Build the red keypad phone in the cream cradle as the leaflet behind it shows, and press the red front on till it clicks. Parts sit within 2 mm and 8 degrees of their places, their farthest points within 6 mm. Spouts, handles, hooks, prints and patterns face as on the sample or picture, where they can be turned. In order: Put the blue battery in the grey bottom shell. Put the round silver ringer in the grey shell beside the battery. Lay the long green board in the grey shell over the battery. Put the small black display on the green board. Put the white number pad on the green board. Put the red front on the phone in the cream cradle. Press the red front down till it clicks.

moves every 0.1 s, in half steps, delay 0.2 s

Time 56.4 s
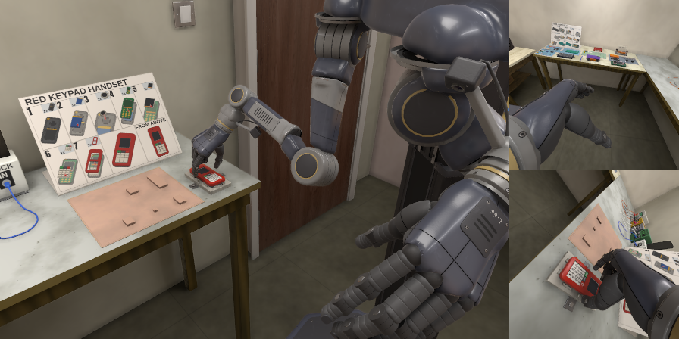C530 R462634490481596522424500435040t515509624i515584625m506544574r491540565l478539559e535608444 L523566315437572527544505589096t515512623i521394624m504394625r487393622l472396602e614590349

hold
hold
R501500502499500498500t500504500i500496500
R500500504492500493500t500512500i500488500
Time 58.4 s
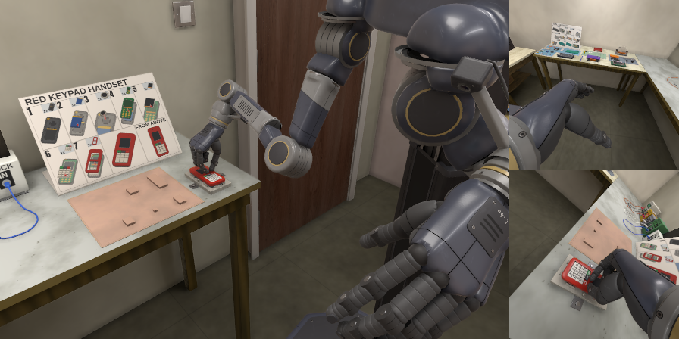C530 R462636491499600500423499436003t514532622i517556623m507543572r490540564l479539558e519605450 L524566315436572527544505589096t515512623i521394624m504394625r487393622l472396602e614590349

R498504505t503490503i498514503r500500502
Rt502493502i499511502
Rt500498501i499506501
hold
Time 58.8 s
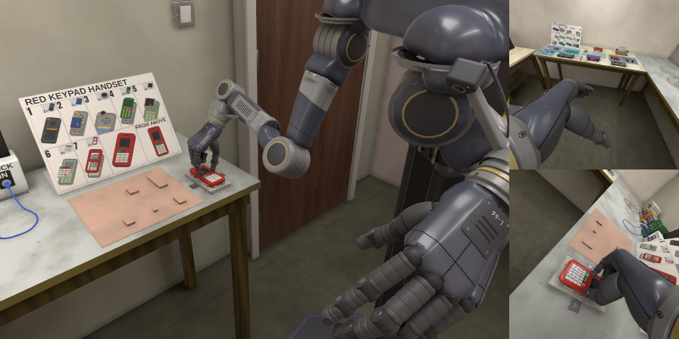C530 R462635491499600500423500436016t516525625i515568625m507543574r490540566l478539560e518605450 L523567315437572527544505589096t515512623i521394624m504394625r487393622l472396602e614590349

Rt499499500
R501504502t500491500i500509500
R501494502t500481499i500518499
R501478502t500471498i501528497
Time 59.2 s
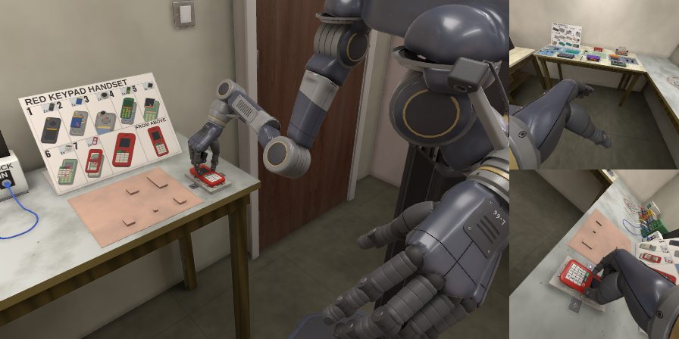C530 R462635491499600500423499436018t515525625i515571626m507543574r490540566l478539560e518605450 L523566315437572527544505589096t515512623i521394624m504394625r487393622l472396602e614590349

R503456501504500505500t500483499i501515499
R510442497511500508500t499495500i500503500
R519442493518500514500i500495501e520500481
R528450489522500518500e543508475
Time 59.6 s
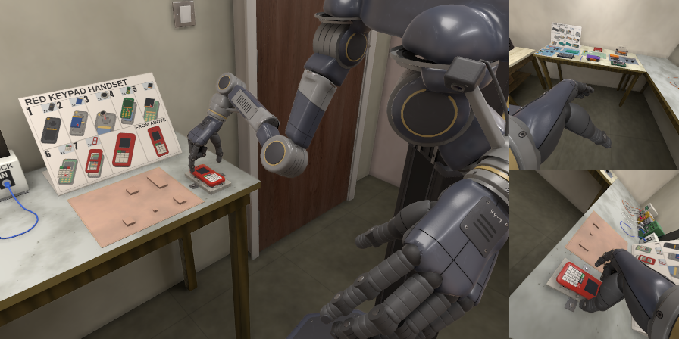C530 R462627491496600504423500436053t515501624i515593625m507543574r490540566l478539560e518604449 L523566315437572527544505589096t515512623i521394624m504394625r487393622l472396602e614590349

R535462485523500520500t500502500e567520479
R541470484523500520500e585524483
R546472485523500520500e595520485
R544476485519500517500
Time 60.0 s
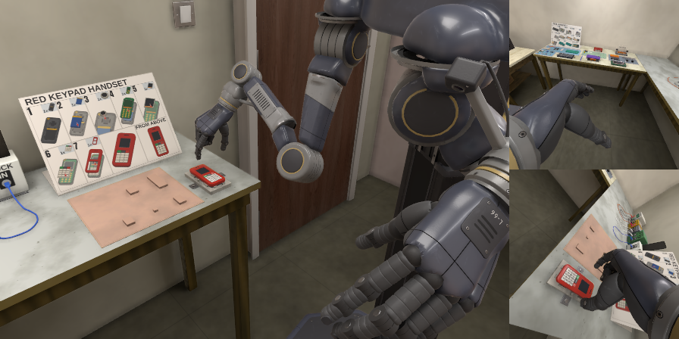C530 R469618488482596521423500436047t515504624i515590625m507543574r490540566l478539560e531608444 L523566315437572527544505589096t515512623i521394624m504394625r487393622l472396602e614590349

R534482488514498511500
R523490493507498505500
R510496497503500501500
hold
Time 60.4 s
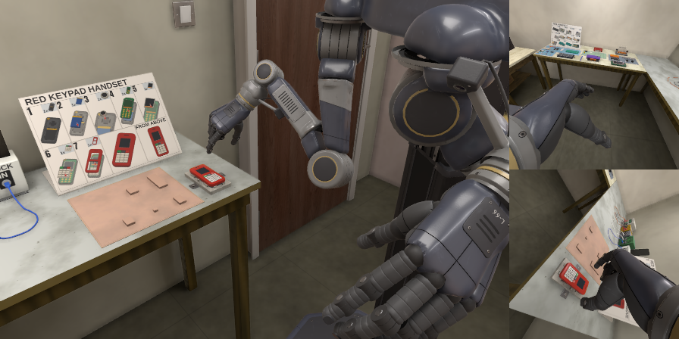C530 R476613486472591532424499435047t515504624i515590625m507543574r490540566l478539560e545608440 L523566315437572527544505589096t515512623i521394624m504394625r487393622l472396602e614590349

hold
hold
hold
hold
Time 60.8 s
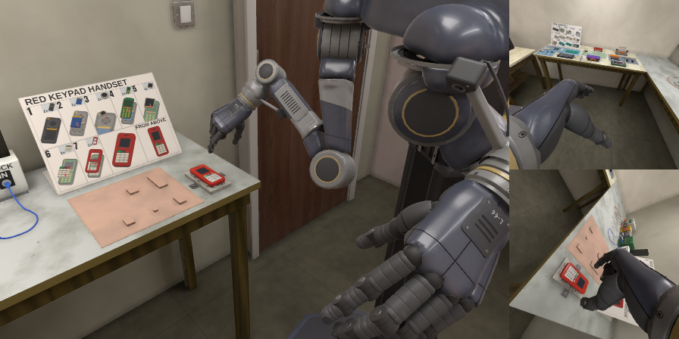C530 R476613486473591532424500436047t515504624i515590625m507543574r490540566l478539560e545608440 L523566315437572527544505589096t515512623i521394624m504394625r487393622l472396602e614590349

hold
hold
hold
hold
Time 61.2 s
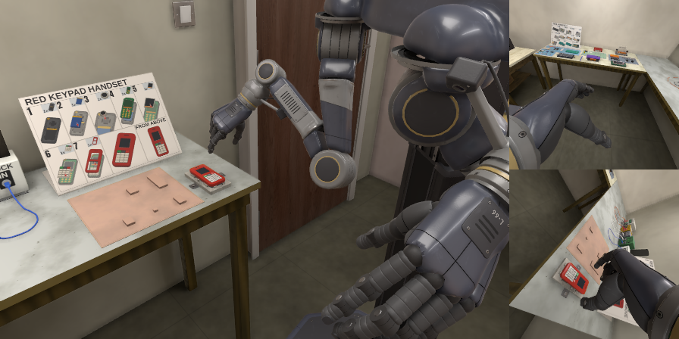C530 R476613486473591532424500436047t515504624i515590625m507543574r490540566l478539560e545608440 L523566315437572527544505589096t515512623i521394624m504394625r487393622l472396602e614590349

hold
hold
hold
hold
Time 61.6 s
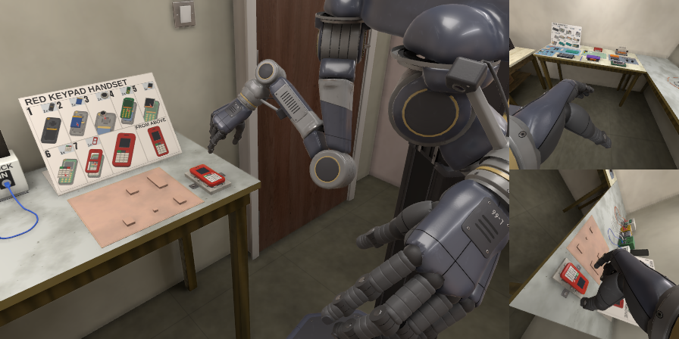C530 R476613486473591532424500436047t515504624i515590625m507543574r490540566l478539560e545608440 L523566315437572527544505589096t515512623i521394624m504394625r487393622l472396602e614590349

done
